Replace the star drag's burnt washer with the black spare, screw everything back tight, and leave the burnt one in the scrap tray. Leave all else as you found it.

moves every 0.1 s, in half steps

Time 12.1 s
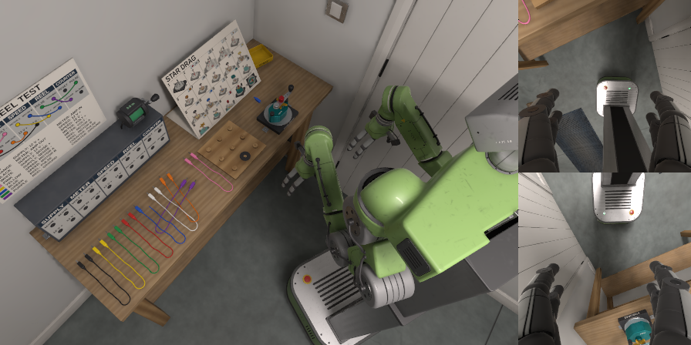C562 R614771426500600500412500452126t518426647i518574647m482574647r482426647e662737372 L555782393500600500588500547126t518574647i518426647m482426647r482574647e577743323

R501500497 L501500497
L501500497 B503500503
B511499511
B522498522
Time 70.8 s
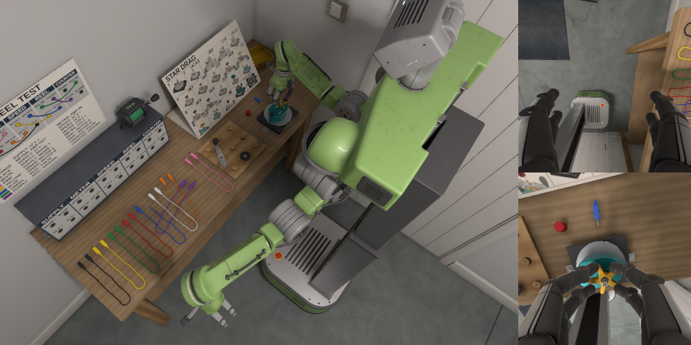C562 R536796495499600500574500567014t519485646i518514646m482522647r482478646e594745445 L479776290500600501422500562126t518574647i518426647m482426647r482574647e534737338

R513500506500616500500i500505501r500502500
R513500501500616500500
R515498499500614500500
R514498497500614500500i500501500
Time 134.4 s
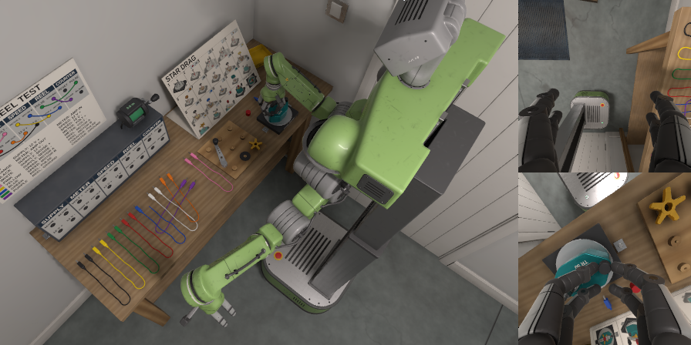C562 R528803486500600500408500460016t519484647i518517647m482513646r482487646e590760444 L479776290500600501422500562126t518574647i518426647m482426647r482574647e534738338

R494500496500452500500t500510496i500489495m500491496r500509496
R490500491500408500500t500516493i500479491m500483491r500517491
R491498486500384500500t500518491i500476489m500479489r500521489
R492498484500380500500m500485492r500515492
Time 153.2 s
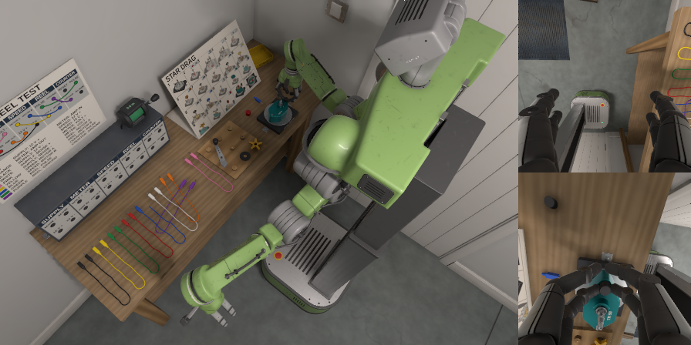C562 R546803505500600500593500462006t518488645i518510644m482515647r482485646e595755448 L479776290500600501422500562126t518574647i518426647m482426647r482574647e534738338

R488498502500396500500t500507497i500491496m500484493r500515494
R487498499500396500500t500515493i500480490m500475488r500524488
R489498498501406502500
R493498498501440502500t500503498i500495497m500485493r500515493
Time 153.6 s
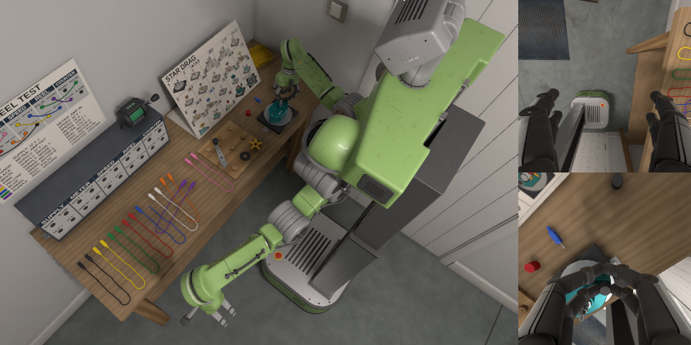C562 R543803505500600500594500534000t518493643i518504642m482514646r482486646e594752449 L479776290500600501422500562126t518574647i518426647m482426647r482574647e534738338

R499498498500474500500t500492503i500509503m500497499r500502499
R502498499500498500500t500486504i500517505m500505501r500495501
R505498502500522500500m500506501r500494501
R512500504501566502500
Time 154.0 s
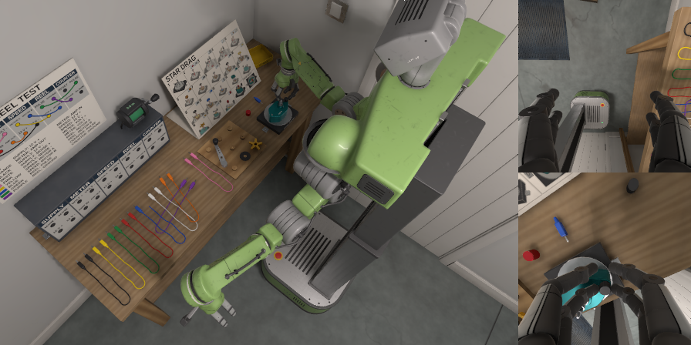C562 R543803505500600500592500539019t518481646i518517646m482517647r482483647e594752449 L479776290500600501422500562126t518574647i518426647m482426647r482574647e534738338

R518500502501602502500t500498500m500503500r500497500
R521500499500616500500i500501500m500501500r500499500
R519498495500618500500
R518498491500618500500t500501500m500499500
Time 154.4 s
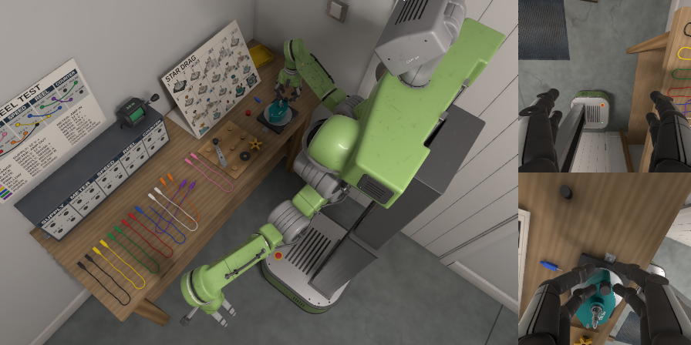C562 R546803505500600501596500472025t518479646i518520647m482520647r482480647e596755447 L479776290500600501422500562126t518574647i518426647m482426647r482574647e534738338

R517500487498618501500r500501500
R514500486498618501500i500499500
R512500485500620500500t500503500i500496500m500496500r500504500
R506500483500620500500t500504500i500495500m500494500r500505500
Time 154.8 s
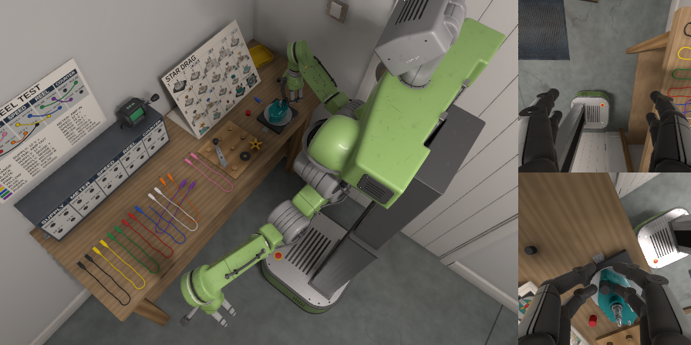C562 R549803502500600501531501405023t518481646i518519647m482519647r482481647e598758445 L479776290500600501422500562126t518574647i518426647m482426647r482574647e534738338

R503500484498606501500t500504500i500495500r500505500
R502500489498568501500t500504500i500495500m500497500r500505500
R500500496500528500500t500504500i500495500m500500499r500501500
R502500499500502500500t500504500
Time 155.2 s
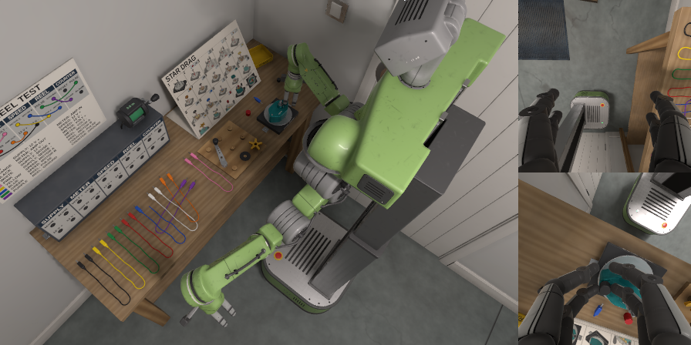C562 R549803500500600501479501402011t518486646i518514647m482516647r482485647e598760444 L479776290500600501422500562126t518574647i518426647m482426647r482574647e534738338

R501500504500478500500t500502499i500496498m500492497r500507497
R502498510500436500500t500506497i500489495m500484495r500515494
R501498515500398500500t500511494i500482490m500476490r500523489
R498498518500384500500t500512494i500481490m500474488r500525488
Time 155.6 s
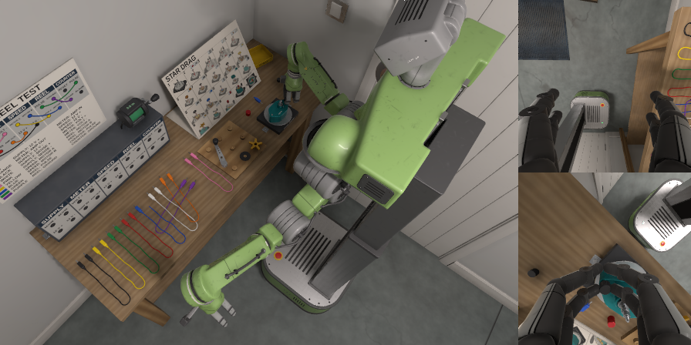C562 R549803502500600500521500402000t518492644i518504643m482514647r482486646e598758445 L479776290500600501422500562126t518574647i518426647m482426647r482574647e534738338

R495498517500382500500t500509496i500487493m500475488
R493498515502380499500t500502499i500497499m500485494r500514494
R490498512502380499500t500494502i500507503m500494498r500505499
R488498509500382500500
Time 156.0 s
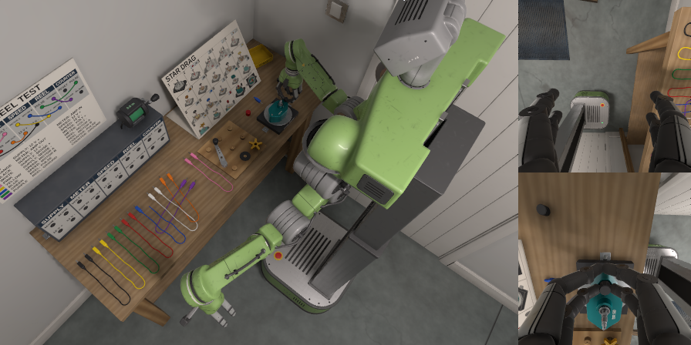C562 R547803504500600500582500443000t518492644i518504643m482514647r482486646e596755447 L479776290500600501422500562126t518574647i518426647m482426647r482574647e534738338

R485498506501382502500t500496501i500505502m500493498r500506498
R485498501501380502500t500506497i500493496m500483493r500516493
R487498499501394502500t500508497i500489495m500481492r500518492
R491500499500432500500t500503499i500497498m500489495r500511495
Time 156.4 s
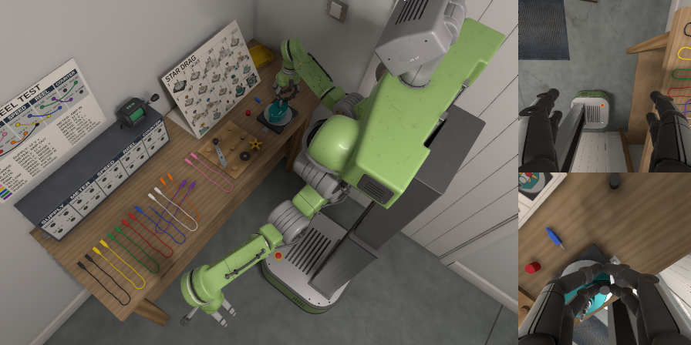C562 R543803505500600500595500533000t518491643i518504642m482514647r482486647e594752448 L479776290500600501422500562126t518574647i518426647m482426647r482574647e534738338

R497498499500470500500t500493502i500510503m500499498r500501498
R503498501501498502500t500489503i500515504m500505500r500495500
R505498502501524502500m500505500r500495500
R511500502500566500500i500508502m500505500r500495500
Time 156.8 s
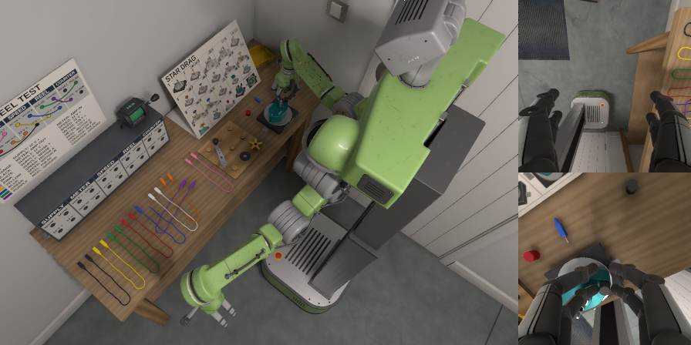C562 R543803505500600500591500542014t518484646i518514645m482517646r482483646e594752448 L479776290500600501422500562126t518574647i518426647m482426647r482574647e534738338

R518500502500600500500m500502500r500498500
R521498499500616500500
R521498494500618500500
R518500491500618500500
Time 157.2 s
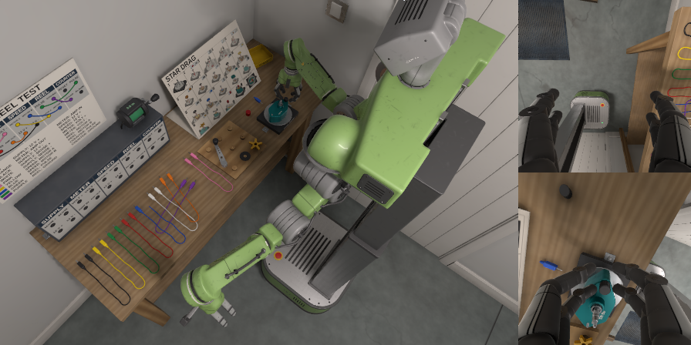C562 R546803505500600500593500462022t518480647i518519646m482520646r482480646e596755447 L479776290500600501422500562126t518574647i518426647m482426647r482574647e534738338

R515500490500618500500
R512500487498620501500
R512500485498620501500t500504500i500496500m500497500r500503500
R506500483500618500500t500505500i500495500m500496500r500504500
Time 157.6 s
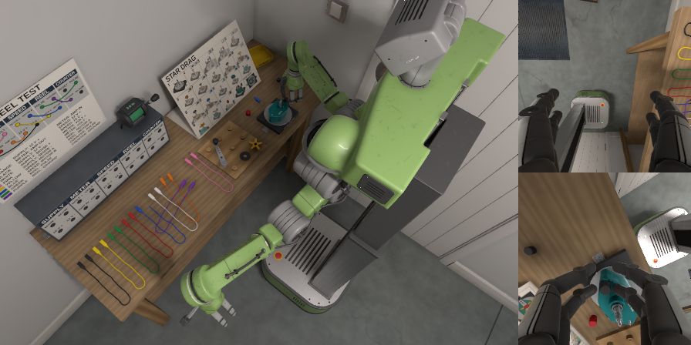C562 R549803502500600500531500405021t518481647i518519646m482519646r482480646e598758445 L479776290500600501422500562126t518574647i518426647m482426647r482574647e534738338

R505500483500606500500t500505500m500496500r500504500
R502500489500568500500t500505500i500495500m500496500r500504500
R502500495500530500500t500504500i500496500m500500501r500504500
R502500499498502501500m500501500r500504500
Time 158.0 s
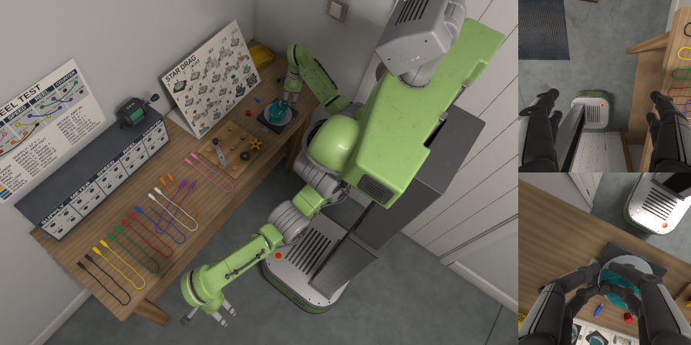C562 R549803500500600501480501402010t518487647i518514647m482516647r482484646e599759444 L479776290500600501422500562126t518574647i518426647m482426647r482574647e534738338

R501500504498478501500t500502499i500497499m500496499r500503499
R502500510500434500500t500506497i500490495m500487495r500511495
R501498515500398500500t500512494i500482491m500479491r500519491
R497498516500384500500t500514493i500480489m500475488r500523488
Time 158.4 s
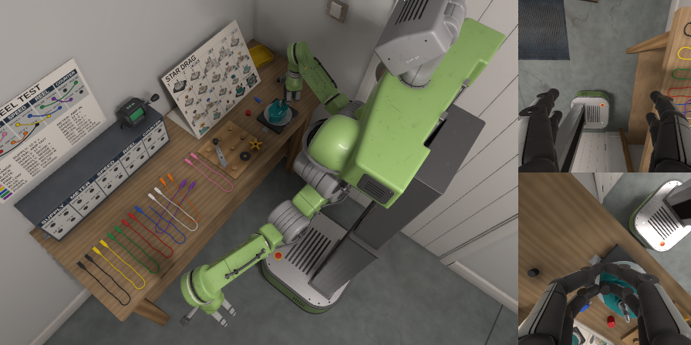C562 R549803502500600500521500402000t518493644i518505643m482515646r482486646e598758445 L479776290500600501422500562126t518574647i518426647m482426647r482574647e534738338

R495498515502382499500t500510495i500485493m500477489r500522490
R492498514502380499500t500503499i500496498m500487495r500512495
R490496512500382500500t500496501i500505502m500496499r500503499
R486496509501382502500t500496501i500505502
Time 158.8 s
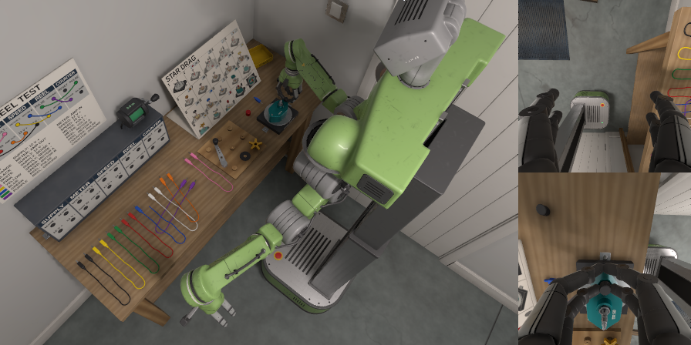C562 R546803505501600500588499452000t518492645i518506643m482515646r482486646e596755447 L479776290500600501422500562126t518574647i518426647m482426647r482574647e534738338

R485498506501380502500
R485498501501380502500t500503499i500497499m500489496r500510497
R487498499500394500500t500505498i500493497m500487495r500512496
R492498496500432500500t500500499i500499499m500493497r500507497
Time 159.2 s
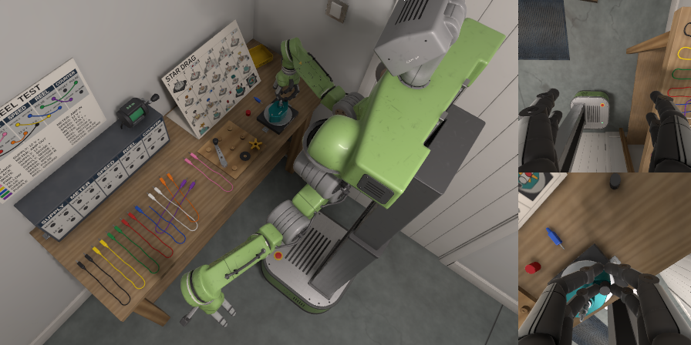C562 R543803505500600500594500533000t518492644i518506644m482515646r482485646e594752449 L479776290500600501422500562126t518574647i518426647m482426647r482574647e534738338

R499498498501472502500t500492502i500508502m500500499r500500499
R502498499501498502500t500489502i500513503m500505500r500495500
R506498500500522500500t500491502
R511500502500564500500i500507501m500505500r500496500
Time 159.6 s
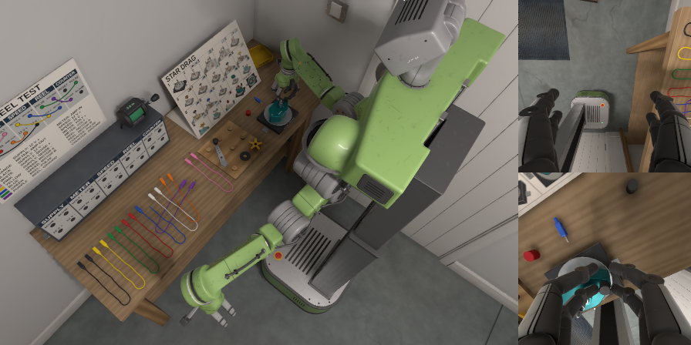C562 R543803505500600500591500542014t518484646i518514646m482517646r482483646e594752448 L479776290500600501422500562126t518574647i518426647m482426647r482574647e534738338

R518500502500600500500m500502500
R522500501500616500500r500499500
R520500497500620500500
R518500491500620500500r500501500
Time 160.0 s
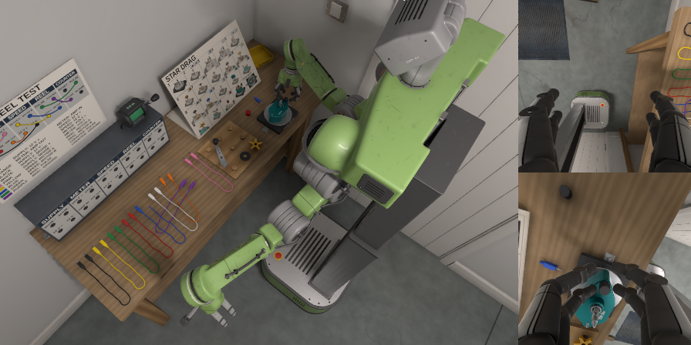C562 R546803505500600500593500462022t518481646i518519646m482520646r482480646e596754447 L479776290500600501422500562126t518574647i518426647m482426647r482574647e534738338

R515500488500618500500
R512500487500618500500
R512500485500618500500t500504500i500497500m500497500r500503500
R506498483498618501500t500505500i500496500m500496500r500504500
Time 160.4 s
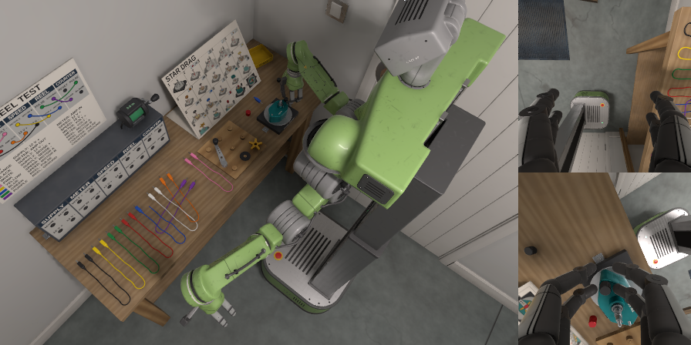C562 R549803502500600501531501405021t518482646i518519646m482520646r482481646e598757445 L479776290500600501422500562126t518574647i518426647m482426647r482574647e534738338

R505500483498606501500i500496500m500496500
R502500489500568500500t500505500i500496500m500496500r500504500
R502500495500532500500i500496500m500496500r500504500
Rt500501500i500498500m500499500r500500501
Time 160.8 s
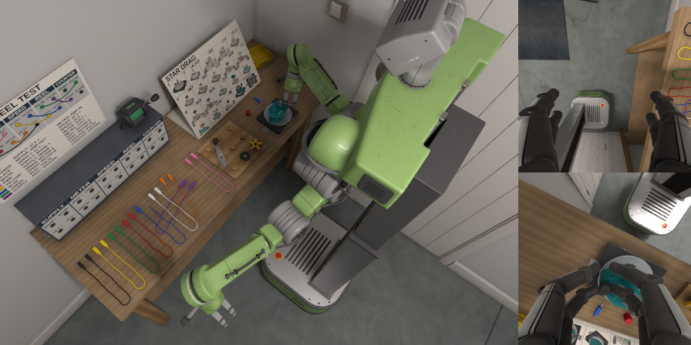C562 R549803500500600501479500402010t518488646i518514646m482516647r482484647e599759444 L479776290500600501422500562126t518574647i518426647m482426647r482574647e534738338

Rt500503498i500494497m500493497r500507497
R502500499t500509496i500487494m500484494r500515494
Rt500514493i500479490m500476489r500523489
Rt500512494m500477489r500523489
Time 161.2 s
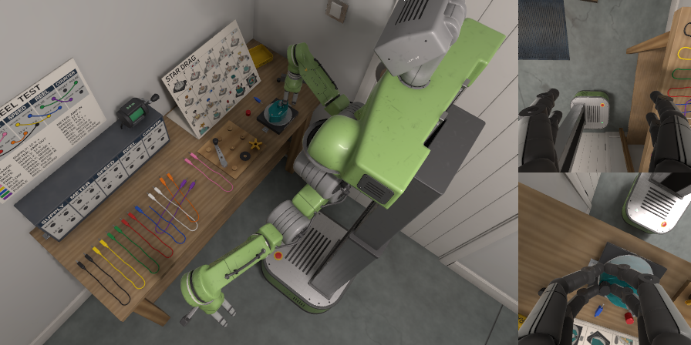C562 R549803500500600500478500402000t518494644i518505643m482514646r482486646e598759444 L479776290500600501422500562126t518574647i518426647m482426647r482574647e534738338

R503498501500498500500t500505498i500493497m500484493r500516493
R503498501500494500500t500497501i500504502m500494498r500506498
R501498504500476500500t500495501i500507502m500497499r500503499
R502498510500436500500i500506502r500503499
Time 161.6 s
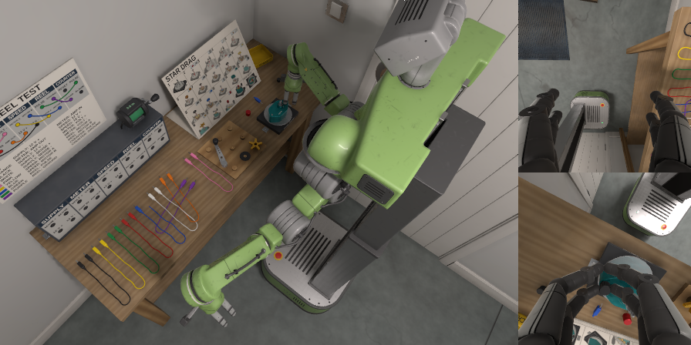C562 R549803500500600500485500401000t518491645i518507644m482515646r482485646e598759444 L479776290500600501422500562126t518574647i518426647m482426647r482574647e534738338

R501498515500400500500t500501499i500498499m500491496r500509496
R497500516500384500500t500509496i500487494m500481492r500518492
R493500515501380502500t500513494i500482491m500476489r500523489
R490498514501380502500m500477489
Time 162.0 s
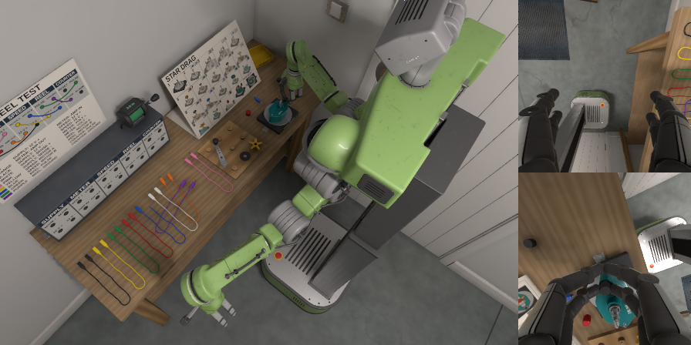C562 R548803504500600500559500420000t518493643i518505642m482514646r482486646e597756446 L479776290500600501422500562126t518574647i518426647m482426647r482574647e534738338

R489498510500380500500t500505498i500493497m500483493r500517493
R486498507502382499500t500497501i500503501m500493498r500507498
R484498504501382502500t500494502i500507502m500497499r500503499
R485498499501382502500i500507502m500497499
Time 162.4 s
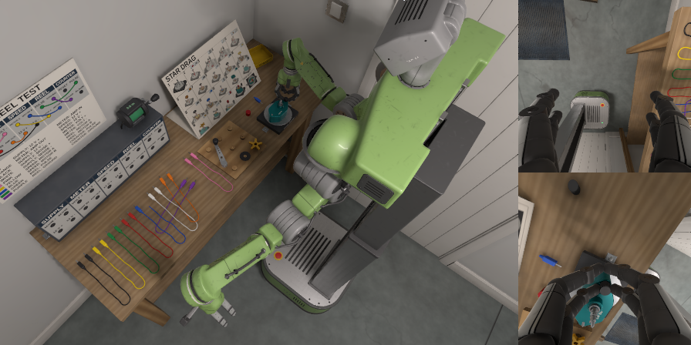C562 R545803505500600500600500493000t518491644i518507643m482515646r482486646e595753448 L479776290500600501422500562126t518574647i518426647m482426647r482574647e534738338

R486498497501394502500i500505502r500503499
R493498498500432500500t500497501i500504502m500499499r500501499
R499500498500470500500t500494501i500507502m500502500r500497500
R502500499501496502500t500492501i500508501m500504500r500496500
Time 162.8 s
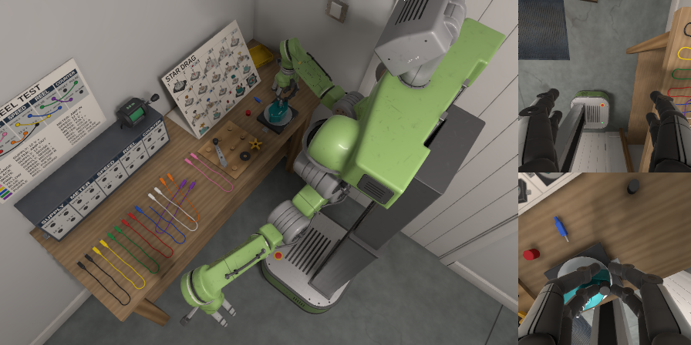C562 R542803505500600500590500543010t518487645i518513645m482516646r482484646e594751449 L479776290500600501422500562126t518574647i518426647m482426647r482574647e534738338

R506500500501522502500t500495501i500506501
R513498501500566500500
R518498502500602500500
R520500501500616500500
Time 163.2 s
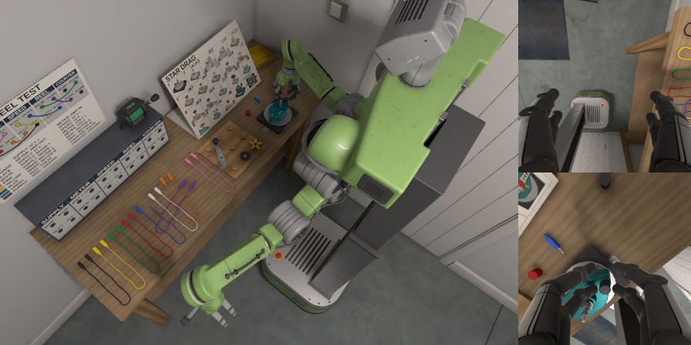C562 R544803505500600500599500515022t518481646i518519647m482519646r482481646e595753448 L479776290500600501422500562126t518574647i518426647m482426647r482574647e534738338

R520500497500618500500
R518498491500618500500
R517500489500620500500
R514500486498620501500
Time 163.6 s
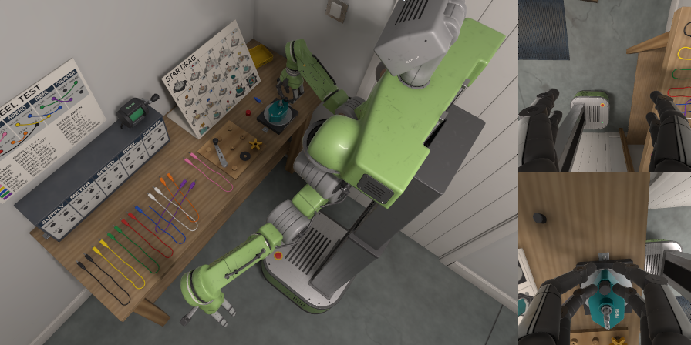C562 R547803504500600501576501435022t518481647i518519647m482519646r482481646e597756446 L479776290500600501422500562126t518574647i518426647m482426647r482574647e534738338

R509500484498618501500t500504500i500496500m500497500r500503500
R506498483500618500500t500505500i500495500m500496500r500504500
R503498484500606500500t500505500i500495500
R503500490500568500500t500505500i500495500m500496500r500504500
